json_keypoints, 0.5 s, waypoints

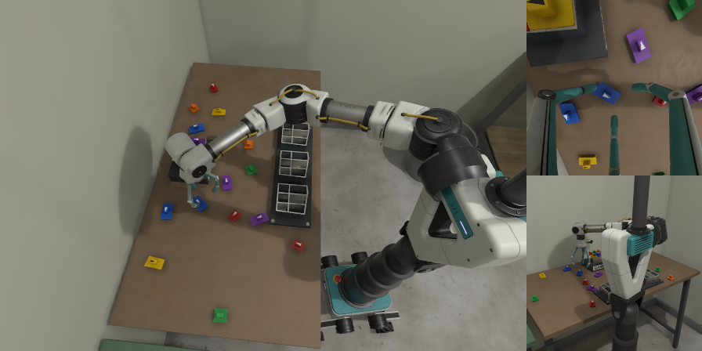R 676 -332 943, -2 0 -100, -64 77 2, 78, tips 0 -45 199, 39 23 199, -39 23 199. Base. Camera 503 196 1946, -6 -50 -86, -99 12 0
{"arm": {"points": [678.3, -332.9, 1062.6, 707.3, -369.9, 941.8, 644.5, -294.9, 943.4], "thumb": [0.0, -45.4, 199.0], "index": [39.1, 22.5, 199.4], "middle": [-39.2, 22.9, 199.2]}, "base": [0.0, 0.0, 0.000]}

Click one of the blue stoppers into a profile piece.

{"arm": {"points": [700.8, -326.9, 1037.0, 729.6, -365.5, 916.8, 670.5, -287.7, 917.3], "thumb": [0.0, -45.2, 199.0], "index": [39.1, 22.2, 199.8], "middle": [-38.9, 22.8, 199.2]}, "base": [0.1, -0.1, 0.000]}
